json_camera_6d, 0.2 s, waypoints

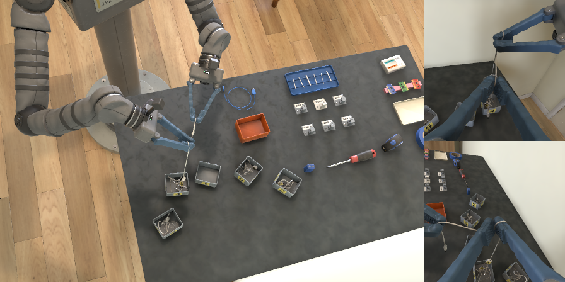R -66 10 1151, 79 42 44, 1 72 -70, 0. L -48 -68 1221, -23 97 -4, -97 -23 -2, 0. Camera 2226, 10 -34 -93
{"right": {"position": [-0.066, 0.010, 1.151], "rotation": [0.607, -0.558, -0.566, 0.006, 0.716, -0.699], "gripper": 0.000}, "left": {"position": [-0.048, -0.068, 1.221], "rotation": [0.033, -0.035, -0.999, -0.974, -0.227, -0.024], "gripper": 0.000}}

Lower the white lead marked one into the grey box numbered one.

{"right": {"position": [-0.072, 0.031, 1.205], "rotation": [0.575, -0.367, -0.732, -0.112, 0.850, -0.514], "gripper": 0.000}, "left": {"position": [-0.047, -0.068, 1.222], "rotation": [0.066, -0.137, -0.988, -0.981, -0.188, -0.040], "gripper": 0.000}}
